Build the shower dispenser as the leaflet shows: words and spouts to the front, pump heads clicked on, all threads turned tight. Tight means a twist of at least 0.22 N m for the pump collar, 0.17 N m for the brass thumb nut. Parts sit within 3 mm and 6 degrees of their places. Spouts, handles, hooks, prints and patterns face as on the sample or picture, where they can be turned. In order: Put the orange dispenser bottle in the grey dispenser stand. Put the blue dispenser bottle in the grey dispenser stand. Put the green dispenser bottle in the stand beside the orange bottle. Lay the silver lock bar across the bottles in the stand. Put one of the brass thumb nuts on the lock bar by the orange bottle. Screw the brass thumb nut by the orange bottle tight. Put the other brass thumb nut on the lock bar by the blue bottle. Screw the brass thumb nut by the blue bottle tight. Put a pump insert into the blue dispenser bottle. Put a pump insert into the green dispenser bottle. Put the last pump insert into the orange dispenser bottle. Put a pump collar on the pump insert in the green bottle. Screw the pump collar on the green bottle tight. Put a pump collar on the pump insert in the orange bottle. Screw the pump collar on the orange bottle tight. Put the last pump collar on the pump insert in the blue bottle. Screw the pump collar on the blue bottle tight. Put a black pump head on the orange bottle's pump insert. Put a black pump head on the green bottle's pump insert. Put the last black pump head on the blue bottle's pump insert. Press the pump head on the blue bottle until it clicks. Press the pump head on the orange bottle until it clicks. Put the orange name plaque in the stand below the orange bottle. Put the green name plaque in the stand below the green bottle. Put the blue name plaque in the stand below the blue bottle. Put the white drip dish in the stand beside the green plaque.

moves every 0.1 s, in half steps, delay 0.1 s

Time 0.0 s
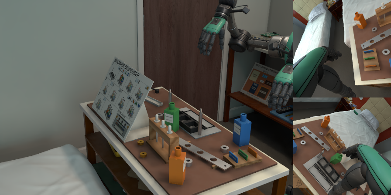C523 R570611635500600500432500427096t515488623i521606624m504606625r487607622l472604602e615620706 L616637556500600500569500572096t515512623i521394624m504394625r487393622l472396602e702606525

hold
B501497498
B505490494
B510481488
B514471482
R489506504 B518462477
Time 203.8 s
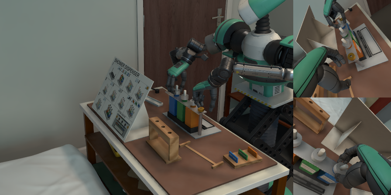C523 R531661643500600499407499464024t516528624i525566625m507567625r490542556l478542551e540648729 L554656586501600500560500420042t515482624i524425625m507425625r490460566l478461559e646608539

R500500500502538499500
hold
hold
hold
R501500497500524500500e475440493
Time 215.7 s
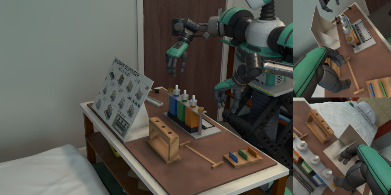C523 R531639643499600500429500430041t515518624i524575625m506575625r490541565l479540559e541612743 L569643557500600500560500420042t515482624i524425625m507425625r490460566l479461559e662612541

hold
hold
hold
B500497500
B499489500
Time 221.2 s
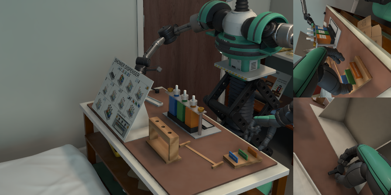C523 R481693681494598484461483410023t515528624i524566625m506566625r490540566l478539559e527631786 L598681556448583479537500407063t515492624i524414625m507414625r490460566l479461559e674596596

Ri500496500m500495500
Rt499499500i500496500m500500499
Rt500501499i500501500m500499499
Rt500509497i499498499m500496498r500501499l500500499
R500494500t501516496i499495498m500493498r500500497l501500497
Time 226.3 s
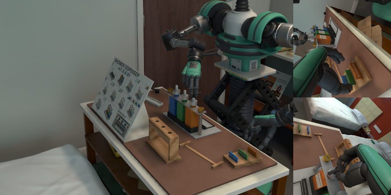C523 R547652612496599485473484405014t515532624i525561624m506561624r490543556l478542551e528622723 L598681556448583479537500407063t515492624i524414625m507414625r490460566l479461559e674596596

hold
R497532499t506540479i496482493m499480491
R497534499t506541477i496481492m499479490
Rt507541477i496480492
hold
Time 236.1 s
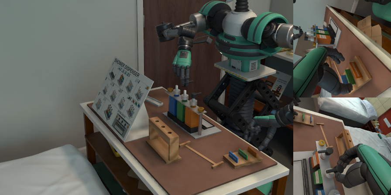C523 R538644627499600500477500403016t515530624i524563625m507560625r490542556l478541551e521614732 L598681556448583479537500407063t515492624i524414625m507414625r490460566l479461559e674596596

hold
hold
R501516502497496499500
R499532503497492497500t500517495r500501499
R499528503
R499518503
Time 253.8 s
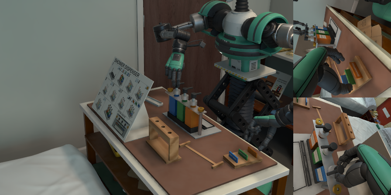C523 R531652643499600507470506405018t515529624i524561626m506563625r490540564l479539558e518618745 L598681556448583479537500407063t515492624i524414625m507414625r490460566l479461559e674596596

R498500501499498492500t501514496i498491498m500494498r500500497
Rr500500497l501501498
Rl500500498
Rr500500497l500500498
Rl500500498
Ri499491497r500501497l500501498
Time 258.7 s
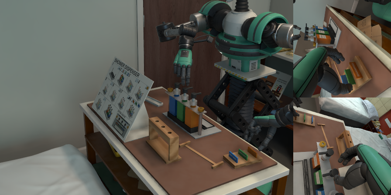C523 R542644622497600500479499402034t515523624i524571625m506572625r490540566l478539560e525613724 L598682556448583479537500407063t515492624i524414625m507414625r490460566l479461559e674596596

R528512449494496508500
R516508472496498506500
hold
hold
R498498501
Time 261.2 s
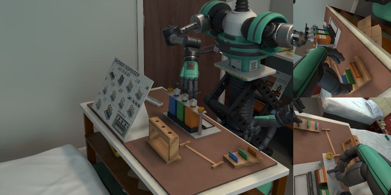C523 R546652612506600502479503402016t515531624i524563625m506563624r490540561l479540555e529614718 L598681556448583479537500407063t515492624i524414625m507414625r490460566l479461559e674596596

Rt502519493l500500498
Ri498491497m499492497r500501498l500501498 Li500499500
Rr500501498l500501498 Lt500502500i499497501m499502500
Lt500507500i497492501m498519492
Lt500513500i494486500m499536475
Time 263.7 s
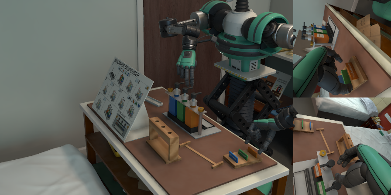C523 R541641623505600501469502405020t515528624i524563625m507564625r490540566l479539560e522606727 L598685556448583479539500408042t515493625i515414625m506457574r490460566l479461560e673597595

R452510593501516502500t500504500 L500514500
R454514592503516501500t500502500i499499500l500500499 L500524500t500499500i500502500
R456514592503516501500i500499500e481506590 L500520500t500496500i500505500
R454514592503516501500t500502500i500499500m500499500e486502593 L500510500
R452514593500516500500t500507498i500496499m499497499r500500498l500500499e493508597 Lt500496500i500505500
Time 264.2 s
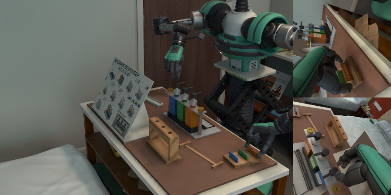C523 R528644648503600500455502411014t515532624i524561625m507561625r490540566l479539559e516608752 L598690556448583479539500408038t515490625i515418625m506457574r490460566l479461560e671599594

R455516594500516500500t500501500i500501500m499500500r500500499l500500501e501508594 Lt500497500i500505500
R454520592503516501500i500501500m500501500r500500501l500500501e506506592 Lt500497500i500505500
R455528590503516501500r500500501e514506588 Lt500497500i500505500
R458534587503516501500e519508591 Lt500499500i500502500
R458540585501516502500t500499500e525508584 Lt501493499i501507499m500500498r500500498l500500498
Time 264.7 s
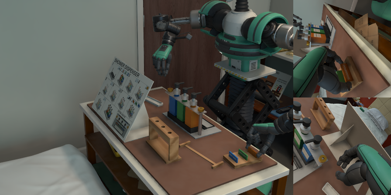C523 R516650672502600500441501419013t515533624i524561625m506561625r490540566l478539560e518611777 L598690556448583479539500408033t515488625i515422626m506457574r490460566l479461560e671599594

R459548582501516502500e529510579 Lt501487499i501512498m500500497r500500497
R460552580501516502500e532506574 Lt501486499i501514498m500500497r500500497l500500497
R464560572501516502500 Lt500484498i501515498m500500497r500500497
R466568565502516499500 Lm500500497r500500497l501500498
R475580552502516499500 Lm500500497r500500497l501499498
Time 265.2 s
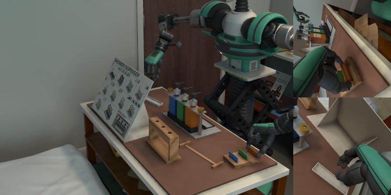C523 R505666693501600500430501429013t515533624i524561625m506561625r490540566l478539560e527613796 L598690556448583479539500408031t515486624i515423625m506457570r490460562l479461556e672599595

R481590540501516502500 Lt501485498i502516497m500500497r500500497l501499498
R489584525501514502500 Lm500500497l500500498
R497570511501510502500 Lm500500497r500499497l500500498
R501542502
R500516500 Lm500499497l500499498
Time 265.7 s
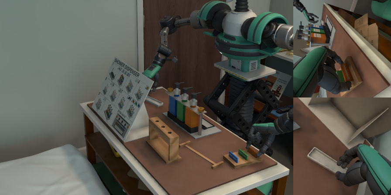C523 R502685699500600500422500437013t515533624i524561625m506561625r490540566l478539560e530620798 L598690556448583479539500408031t515486624i515423625m506456565r490459558l479460553e672599595

hold
Lr499499499
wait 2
Lm500499500r500499499l500499499
R499498498
hold
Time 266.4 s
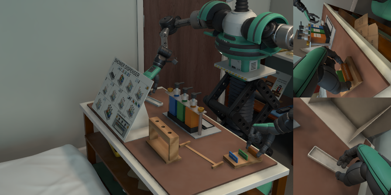C523 R502685698500600500423500437013t515533624i524561625m506561625r490540566l478539560e529620798 L598690556448583479539500408032t515486624i515424625m506455563r490458556l478458551e671599595

R500498500
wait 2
L499466503
L495436510502498499500
L481438540
L464460570502498499500e532478521
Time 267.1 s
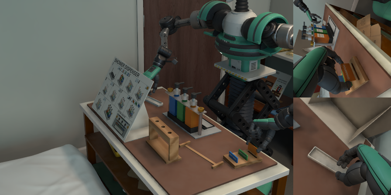C523 R502685698500600500423500437013t515533624i524561625m506561625r490540566l478539560e529620798 L597681558449583478540501408032t515486624i515424625m506455563r490458556l478458551e675594597

L453484589502496499500e529496518
L448500594
L449508596503498501500
L448508594504498501500
L446508595
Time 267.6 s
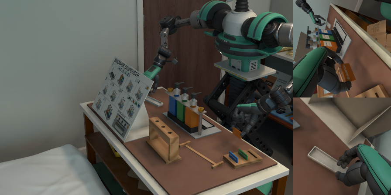C523 R502685698500600500423500437013t515533624i524561625m506561625r490540566l478539560e529620798 L584679582450584478542502409032t515486624i515424625m506455563r490458556l478458551e679593599

L444508595502498499500
L442506594
L438502589503498501500
L433500585503496501500
L433502580502496499500t502485498i501515497r500499500
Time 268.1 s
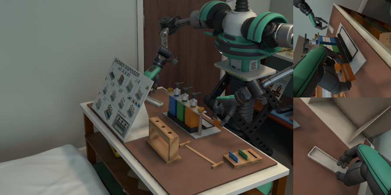C523 R502685698500600500423500437013t515533624i524561625m506561625r490540566l478539560e529619798 L568680607450584479544503410032t515486624i515424625m506455563r490458556l478458551e671599594

L448514561502498499500
L465528536503498501500
L484522516
hold
L500500500
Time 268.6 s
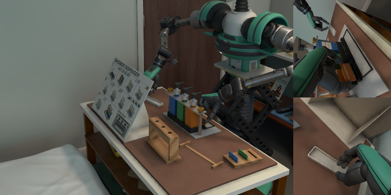C523 R502685698500600500423500437013t515533624i524561625m506561625r490540566l478539560e529620798 L558685619450584479545505411032t516486624i515424625m506455563r490457556l478458551e664607592

hold
hold
L502506499493502498500
L503512501489502497500
L501514502
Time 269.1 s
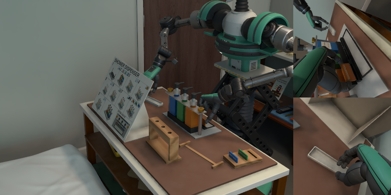C523 R502685698500600500423500437013t515533624i524561625m506561625r490540566l478539560e529619798 L558686619451584477545502411032t516486624i515424625m506455563r490457556l478458551e664608591

L500512500
hold
hold
Lt499485498
hold
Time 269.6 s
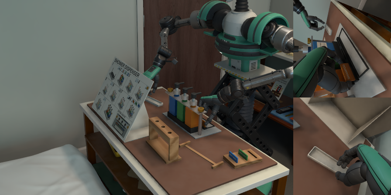C523 R502685698500600500423500437013t515533624i524561625m506561625r490540566l478539560e529619798 L558687619451584476545500410032t516486624i515423625m506455563r490457556l478458551e663609591

L500502500
L500506500
L502508499t500489499i502512499
L502506499t501496500i501504500
L500504500t501501500i500499500
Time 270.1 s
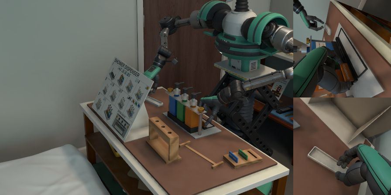C523 R502685698500600500423500437013t515533624i524561625m506561625r490540566l478539560e529619798 L558689619451584476545500411032t515486624i515422626m506455563r490457556l478458551e663609591

L500502500t500502500
Lt500502500i499499500
Lt500502500i500498500
Lt500504500i500495500m500501502r500501501l500501501
Lt500503500m500501505r500500503l500500503
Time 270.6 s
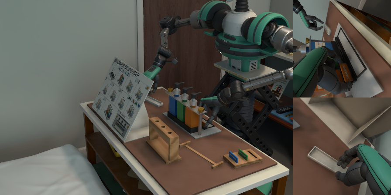C523 R502685698500600500423500437013t515533624i524561625m506561625r490540566l478539560e529619798 L558689619451584476545500410037t515489624i514419625m506455563r490457556l478458551e663610591

Lt500501500m500500506r500501504l500501503
Lm500500506r500501503l501502505
L500496500m500500505r500503504
L500480500i501500500m500501504r500502504l500500503
L503464497498498501500t500503500i501498500m500501503r500502503l500500502
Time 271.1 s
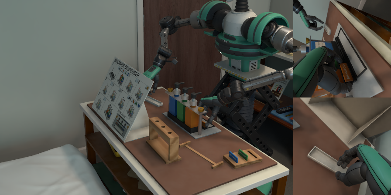C523 R502685698500600500423500437013t515533624i524561625m506561625r490540566l478539560e529620798 L558687619451584476545500411039t515490624i515416625m506456572r490460563l478460557e663609591

L522464483497482499500r500500502l500501502
L542470466500466500500t500502500i500498500r500500502l501501502
L551480448500454500500
L552488433500448500500r500499501e546456525
L545488423500442500500e546478527
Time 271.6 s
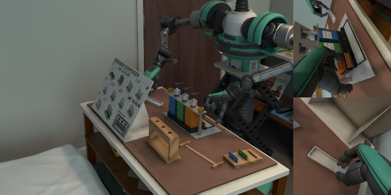C523 R502685698500600500423500437013t515533624i524561625m506561625r490540566l478539560e529619798 L568681608462584461571499429043t515493624i515414625m506457574r490460566l479461560e674596596

L533486414501436502500e541496525
L528484409501432502500
L525484408501432502500
L521484415498432501500
L517488427498432501500
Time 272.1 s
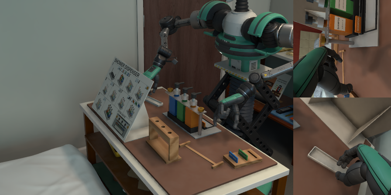C523 R502685698500600500423500437013t515533624i524561625m506561625r490540566l478539560e529620798 L577677583491584446599500483043t515493624i515414625m506457574r490460566l479461560e680597600

L511490444500432500500
L506492454500432500500
L504494461500434500500
L506494460500434500500
L506494460500432500500
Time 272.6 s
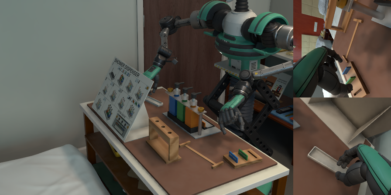C523 R502685698500600500423500437013t515533624i524561625m506561625r490540566l478539560e529620798 L581675570523584451590501544043t515493624i515414625m506457574r490460566l479461560e671602594

L506494460500432500500
L506494460502434499500
L506494458502434499500
L507494458502432499500e434510483
L508496460502432499500
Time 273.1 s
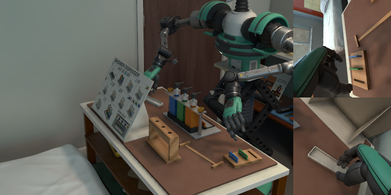C523 R502685698500600500423500437013t515533624i524561625m506561625r490540566l478539560e529619798 L584674559547585475546500589043t515493624i515414625m506457574r490460566l479461560e655607589

L507498462500434500500
L509506468501434497500
L506512473500434500500
L504522480500436500500
L502530487500444500500
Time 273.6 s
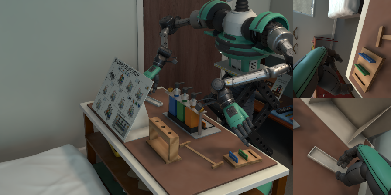C523 R502685698500600500423500437013t515533624i524561625m506561625r490540566l478539560e529619798 L586676551552585508485500599043t515493624i515414625m506457574r490460566l479461560e639611587

L502536493500456500500
L501526497500474500500
L500510500500490500500
hold
hold
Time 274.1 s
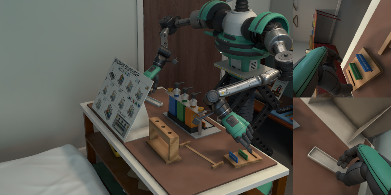C523 R502685698500600500423500437013t515533624i524561625m506561625r490540566l478539560e529619798 L586681551549585519463500593043t515493624i515414625m506457574r490460566l479461560e632615588

L500516500500502500500
L500532500e492504501
L498536501
L498528501t500498500i500503500
L500518500t500496500i500505500
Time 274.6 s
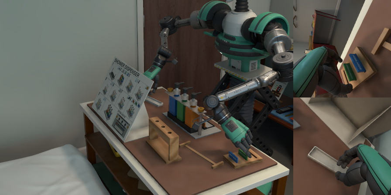C523 R502685698500600500423500437013t515533624i524561625m506561625r490540566l478539560e529620798 L586688551550585519464500593042t515493624i515414625m506457574r490460566l479461560e630616589

L502508499t500496500i500505500
Lt500496500i500505500
Lt500496500i500505500
Li500505500
Lt500497500i500505500
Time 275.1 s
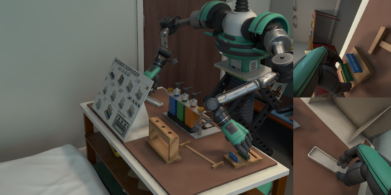C523 R502685698500600500423500437013t515533624i524561625m506561625r490540566l478539560e529620798 L586689551549585519464500593033t515488625i515422626m506457574r490460566l479461560e630617589

Li500503500
Lt501491499i501508499m500500498r500500498l500500498
L500496500t501486498i501513498m500500497r500500497
L500482500t501486498i501514497m500500497l501500497
L501464502500506500500t501485498i502516497m500500497r500500497
L499458504500528500500m500500497r500500497l501499497
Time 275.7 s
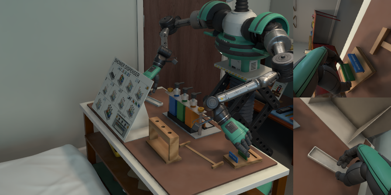C523 R502685698500600500423500437013t515533624i524561625m506561625r490540566l478539560e529620798 L586685551550585518466500594031t515486624i515424625m506457570r490460562l479461557e631615588

L499460509498550501500t501484498m500500497r500500497
L497466518498562501500
L497472524500566500500i501515498m500500497r500500497l500500498
L495482531500564500500
L495488535500564500500m500500497r499499498l500500498
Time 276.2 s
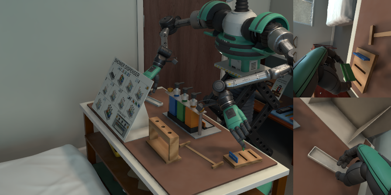C523 R502685698500600500423500437013t515533624i524561625m506561625r490540566l478539560e529620798 L585677555551585488521501598031t515486624i516424626m506456566r491460558l479460553e647609588

L493494542500564500500
L494498546501564502500m500499498r500499499l500499499
L494498546501564502500
L496498545500564500500m500499499r500499499l500499499
L494500546500564500500
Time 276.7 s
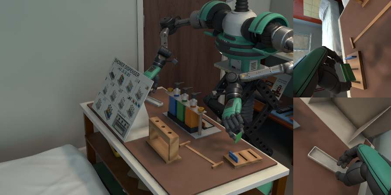C523 R502685698500600500423500437013t515533624i524561625m506561625r490540566l478539560e529620798 L583676566535585461573501568032t515486624i516424626m506455563r490459557l479459552e664605591

L493500544501564502500
L495502544501566502500i501515497r499499499
L497502543500566500500e555480528
L495502544500564500500
L492502549501564502500
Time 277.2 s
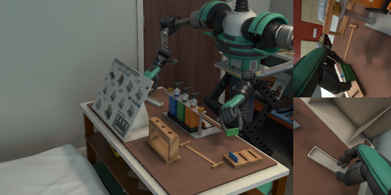C523 R502685698500600500423500437013t515533624i524561625m506561625r490540566l478539560e529619798 L580676579505585447599502513032t515486624i515424625m506455563r490458556l478459551e678599598

L488506567503564501500
L479508586502564499500
L476512596500564500500
L474514596502564499500
L467512593502562499500
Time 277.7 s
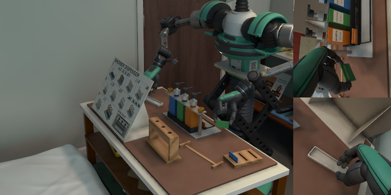C523 R502685698500600500423500437013t515533624i524561625m506561625r490540566l478539560e529620798 L573678602474585454589502454032t515486624i515424625m506455563r490458556l478459551e679596599

L460510591502556499500
L453508589502548499500
L446506587502542499500
L440506582500538500500
L438508575500536500500
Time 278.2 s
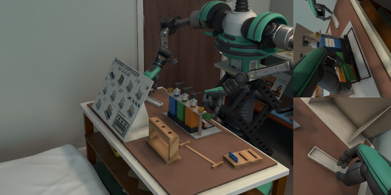C523 R502685698500600500423500437013t515533624i524561625m506561625r490540566l478539560e529620798 L559680626457585470560502420032t515486624i515424625m506455563r490458556l478459551e665606592

L444516554500530500500e430550485
L456524533500522500500e442532489
L475516514e467518496
L493506504
hold
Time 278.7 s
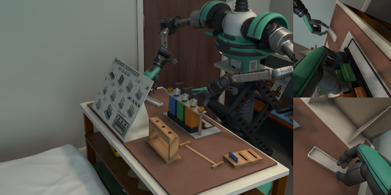C523 R502685698500600500423500437013t515533624i524561625m506561625r490540566l478539560e529619798 L550684635453585477546502411032t515486624i515424625m506455563r490458556l478459551e653614589

hold
L502506499496500506500
L503514501492498509500
L503514501
L501510502
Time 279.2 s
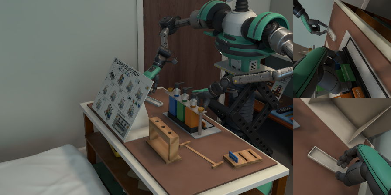C523 R502685698500600500423500437013t515533624i524561625m506561625r490540566l478539560e529619798 L550687635450582474547501412032t515486624i515424625m506455563r490458556l478459551e653616590

L500506500
hold
hold
L499502504491500497500t501488499i501511499
L498504507483500493500t500496500i500504500
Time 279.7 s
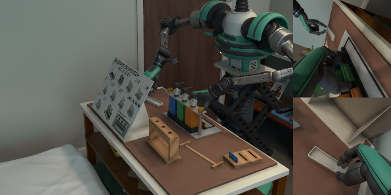C523 R502685698500600500423500437013t515533624i524561625m506561625r490540566l478539560e529619798 L550688635451582472547498412032t515486624i515424625m506455563r490458556l478459551e653617590

L497500505487500494500t500501500i500499500
Lt500501500i500499500
Lt500502500i500498500
L500500500t500502500i500498500
Lt500503500i500497500
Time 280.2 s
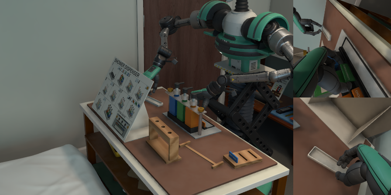C523 R502685698500600500423500437013t515533624i524561625m506561625r490540566l478539560e529619798 L550688636453582467547492412036t515489624i515421626m506455563r490458556l478459551e651618590

Lt500501500i500497500m500501503r500501502l500501502
Lm500500506r501503503l501503503
Lt500499500m500500506r500502506l501502505
Li500499500m500500506r500501504
L500498500m500501504l500500503
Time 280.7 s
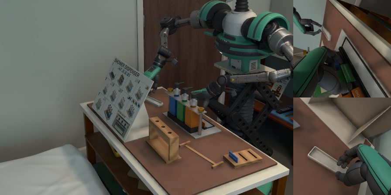C523 R502685698500600500423500437013t515533624i524561625m506561625r490540566l478539560e529619798 L550688636453582467547492412038t515490624i515418626m506456570r490460561l479461556e651618590

L501484502r500500502
L502466499t500502500i500497500r500500502l500500502
L517462482500494500500t500503500i500496500m500500501r500500502
L538470461500484500500m500500502r500500502l501500502
L552482439500478500500r500500502
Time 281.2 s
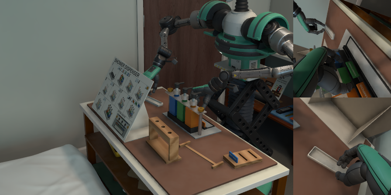C523 R502685698500600500423500437013t515533624i524561625m506561625r490540566l478539560e529619798 L553681632455582465552492415042t515492624i515414626m506457573r490460564l478461559e657612590

L559492420500474500500
L559498410500472500500
L556496406500472500500
L550494406500460500500
L540492407500444500500
